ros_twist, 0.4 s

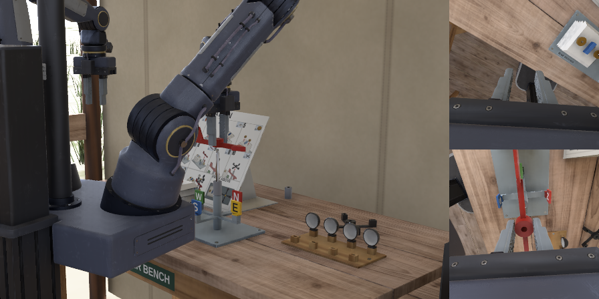R 410 -103 241, 0 -1 -100, 97 -26 0, 27. L 402 299 315, 0 0 -100, 21 -98 0, 34. Base. Camera -960 -997 533, 83 53 -19, 54 -84 0

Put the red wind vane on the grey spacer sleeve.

right_twist: {linear: {x: 0.000, y: 0.002, z: -0.029}, angular: {x: 0.00, y: 0.00, z: 0.00}}
right_gripper: {position: 0.000}
left_twist: {linear: {x: 0.000, y: 0.000, z: 0.000}, angular: {x: 0.00, y: 0.00, z: 0.00}}
left_gripper: {position: 0.034}
cmd_vel: {linear: {x: 0.000, y: 0.000}, angular: {z: 0.000}}
